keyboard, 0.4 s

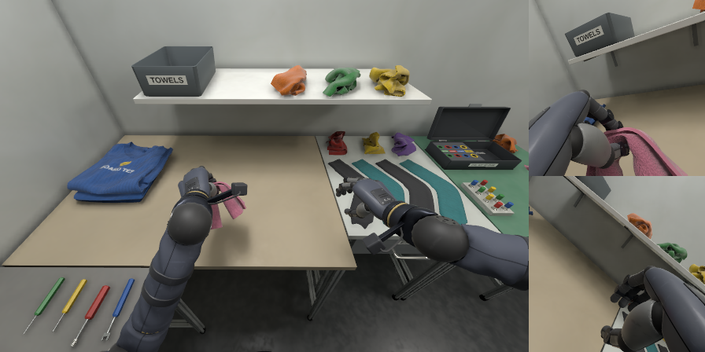R 215 420 350, -16 86 48, -27 -50 82, 35, tips 15 22 125, 21 71 125, 4 72 125, -13 72 122, -28 74 109. L -142 410 399, 12 82 56, 47 46 -76, 5, tips 13 -32 126, 21 -51 125, 9 -53 126, -12 -45 121, -27 -48 109. Base. Head 0 43. Camera 645, 0 68 73, 100 0 0

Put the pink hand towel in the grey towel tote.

R> d8 r22 w10 k2 e1 l1 x1 L> a29 r33 w15 k6 q8 l4 x5
